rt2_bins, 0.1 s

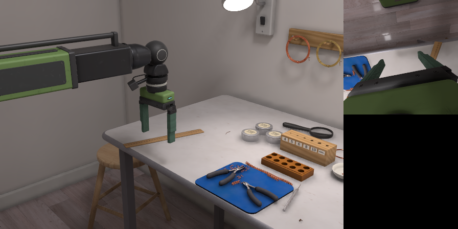R 709 -69 103, 0 0 -100, -7 100 0, 110. Camera -17 -1006 616, 60 72 -36, 76 -65 -2

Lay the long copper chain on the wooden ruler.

0 143 112 128 128 128 138 0
